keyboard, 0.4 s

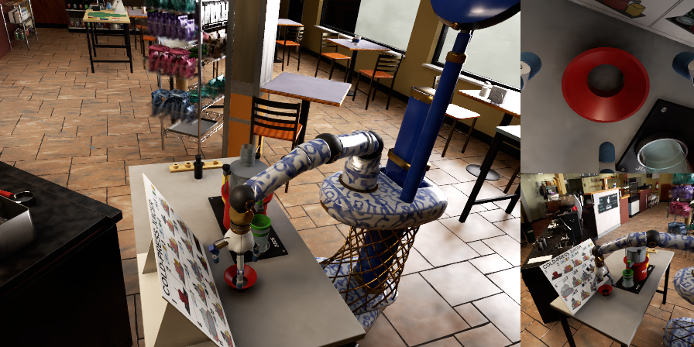R 0 791 803, 0 100 0, -15 0 99, 122, tips 0 -70 147, 60 34 147, -60 34 147. Base. Camera 878, 4 50 87, 100 -9 0

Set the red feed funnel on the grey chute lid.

> a1 f4 s2
